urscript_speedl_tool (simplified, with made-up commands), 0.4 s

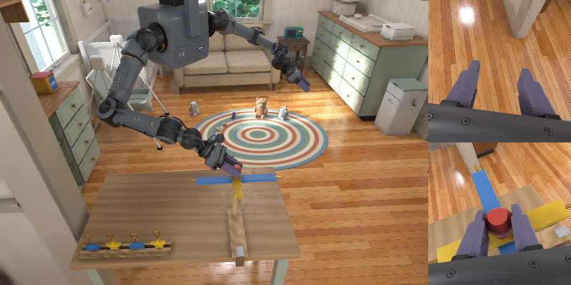R 68 672 759, 81 56 -19, -22 -1 -98, 33. L 492 641 1392, 74 63 -22, -29 0 -96, 52. Base. Camera 937, -2 58 81, 100 3 0

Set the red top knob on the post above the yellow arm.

right: speedl(in_tool([0.033, 0.000, -0.031, 0.01, 0.22, 0.02]), a=5)
right: rq_move(194)
left: speedl(in_tool([0.000, 0.000, 0.000, 0.00, 0.00, 0.00]), a=5)
left: rq_move(113)
set_base([0.000, 0.000, 0.000])
